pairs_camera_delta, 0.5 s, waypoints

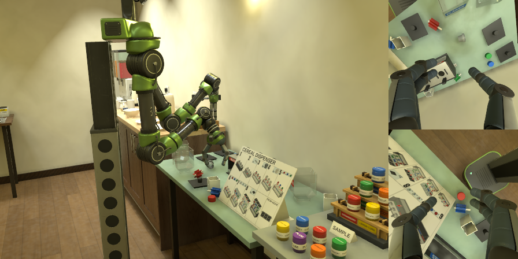R 101 159 1724, -4 100 -3, -96 -3 28, 63, tips 0 -41 146, 12 40 147, -12 40 147. L 123 -80 2182, 4 97 23, 15 -23 96, 59, tips 0 38 145, 12 -38 146, -12 -38 147. Base. Camera 1494, -4 -98 -22

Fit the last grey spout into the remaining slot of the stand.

R: position x=+0 y=-1 z=+3 rotation rx=-0.3 ry=+0.4 rz=-0.2 thumb thumb_x=+0 thumb_y=+0 thumb_z=+0 index index_x=+0 index_y=+0 index_z=+0 middle middle_x=+0 middle_y=+0 middle_z=+0 | L: position x=+0 y=+1 z=+4 rotation rx=-0.3 ry=+0.0 rz=-0.1 grip=+1 thumb thumb_x=+0 thumb_y=+0 thumb_z=+0 index index_x=+0 index_y=+0 index_z=+0 middle middle_x=+0 middle_y=+0 middle_z=+0 | base forward=+32 left=+121 turn_left=+15.2
